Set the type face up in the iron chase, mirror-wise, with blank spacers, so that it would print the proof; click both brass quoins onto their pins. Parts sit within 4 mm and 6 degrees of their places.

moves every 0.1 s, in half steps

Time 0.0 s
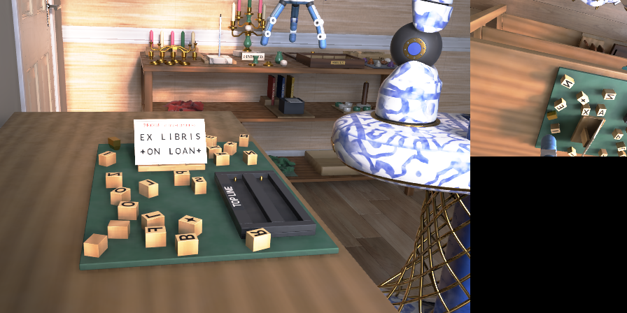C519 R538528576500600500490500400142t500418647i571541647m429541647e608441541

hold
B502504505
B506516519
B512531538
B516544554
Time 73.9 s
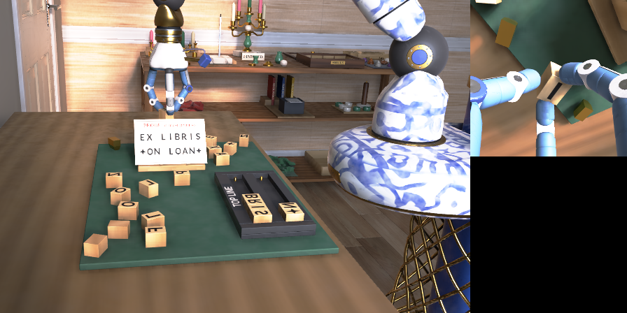C519 R465564535500600499423499436025t500483644i520508645m479508645e535466520

R534426439497464500500
R550450411496458499500
R562478395497460497500
R563496390495462496500
R564508389495464496500
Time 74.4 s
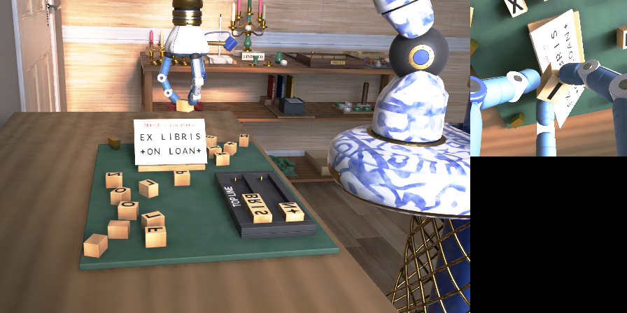C519 R478555510502600496449498414025t500483644i520508645m479508645e548454513

R564514389497466497500
R564518389497468497500
R563520390495468496500
R563522390495468496500
R561524392497468497500
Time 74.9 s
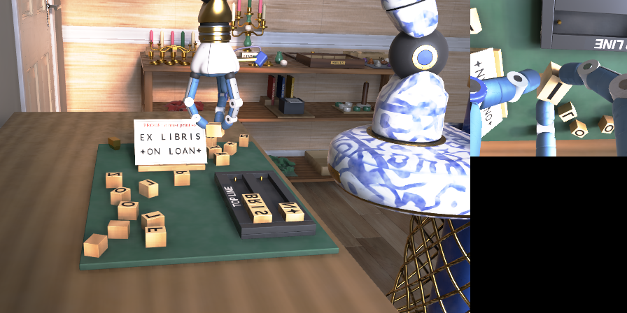C519 R495560481505600495477496403025t500483644i520508645m479508645e555450505

R561528392497466497500
R560534396495462496500
R551540410497460495500
R540544429497460495500
R525544456495468496500
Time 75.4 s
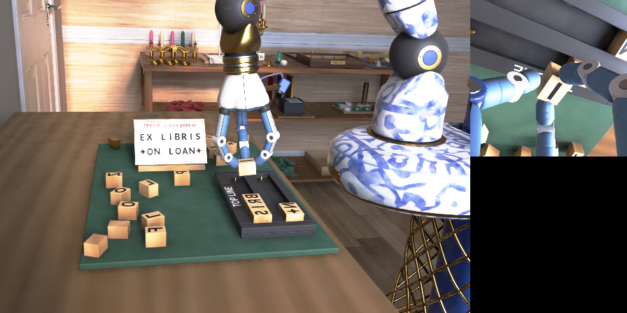C519 R508571458511599496511495401025t500483644i520508645m479508645e551452497

R509538481497478497500
R501522496
hold
hold
hold
hold
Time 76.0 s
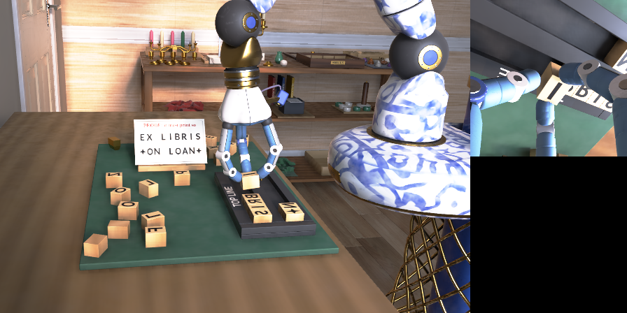C519 R509575457512599496517494402025t500483644i520508645m479508645e547455496

hold
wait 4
R500504503497498500500
R500508503
R500514500
R501520496
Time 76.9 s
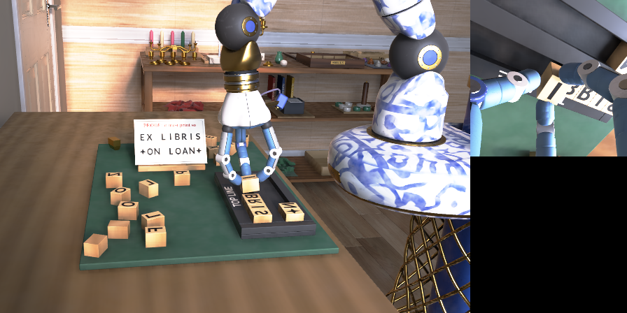C519 R509577457512599494518492402025t500483644i520508645m479508645e546456496

R500520497
R500516500
R498510499498500506500
R498504499497500513500
R503502500496500517500
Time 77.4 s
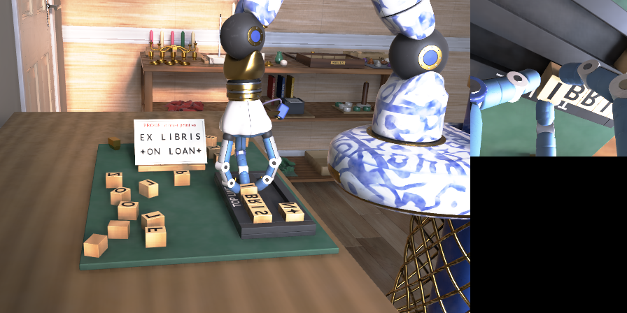C519 R508580456506600493518492402025t500483644i520508645m479508645e545456495

R506502502497500516500
R504504501498500509500
R503506500499500504500
R501508496
R502508494
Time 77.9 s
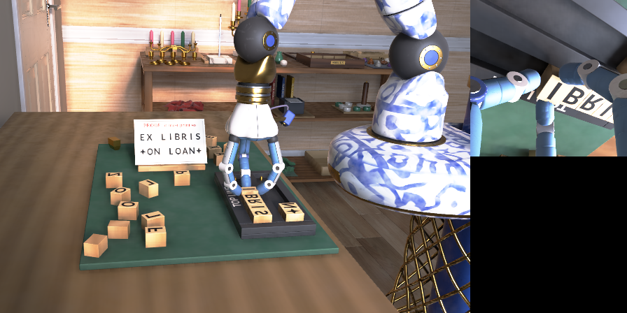C519 R509582456500600491519492402025t500483644i520508645m479508645e548455494

R502506494
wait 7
Rt500499500m509499497
Rt500496501i495501499m506501498
Rt500492502i502505501m500504500
Rt500490503i505507502m496506502
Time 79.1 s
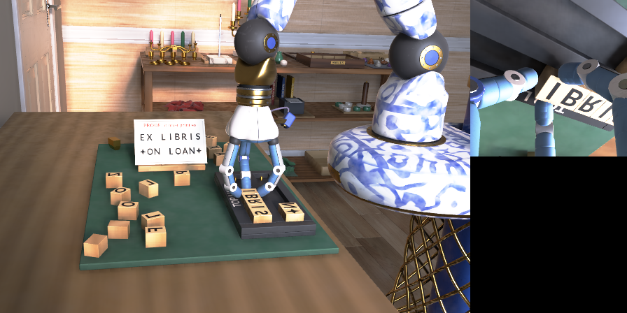C519 R509582456500600492519492402028t500479645i520508645m478508645e547455494

Rt500492502i505507502m496506502
Ri504505501m497506501
R499498502i502502500m499503500
R499494502m500501500
R500486500
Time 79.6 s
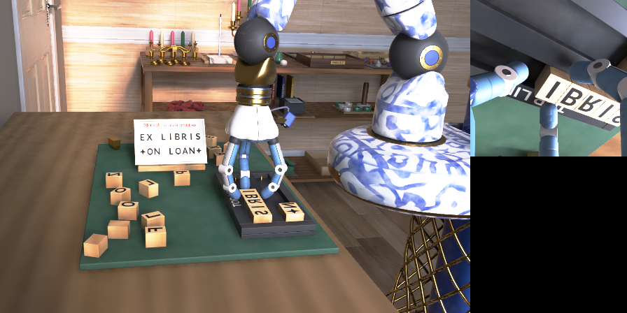C519 R509582456500600492519492402043t500471647i525515646m474515647e547455494

R500474500
R493466502500504500500t500498500i501501500m499501500
R465468510503520500500
R433474516504538498500i501501500
R408482521504556498500
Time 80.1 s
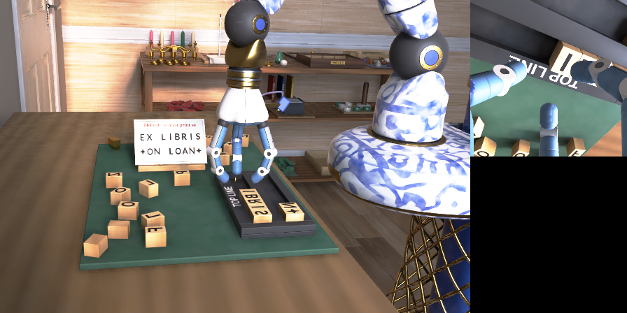C519 R502574457499600493505493400045t500469647i526515646m474515647e549454495

R397488525504566498500
R393494526507572498500
R396498526507572498500
R404504523505564497500
R415508522504554498500
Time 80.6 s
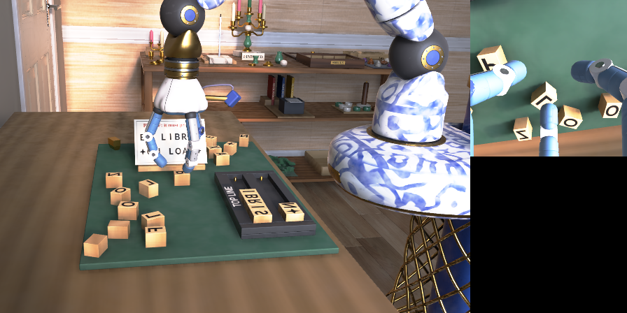C519 R476573464500600499447499415046t500469647i527516646m473516647e537463491

R435512518503538500500
R460510510502524501500
R480504504
hold
R500500500500500500500
